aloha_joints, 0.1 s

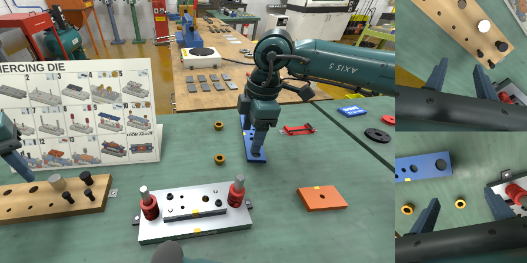R joints 100 48 -89 108 -82 95 -22, 433 -194 124, 0 0 -100, -99 12 0, 76. L joints 101 73 -82 125 -77 103 -97, 347 297 150, 1 1 -100, 49 -87 0, 44. Torso joints 340. Base. Head -8 40. Camera 113 -12 427, 76 -11 -64, -14 -99 0
[1.759, 1.274, -1.439, 2.182, -1.351, 1.794, -1.694, 0.40, 1.737, 0.833, -1.561, 1.889, -1.426, 1.662, -0.385, 0.69, 0.340, 0.000, 0.000, 0.000, -0.140, 0.698]

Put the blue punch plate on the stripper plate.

[1.761, 1.273, -1.438, 2.180, -1.350, 1.796, -1.694, 0.40, 1.744, 0.824, -1.609, 1.801, -1.440, 1.632, -0.187, 0.69, 0.339, 0.000, 0.000, 0.000, -0.138, 0.699]
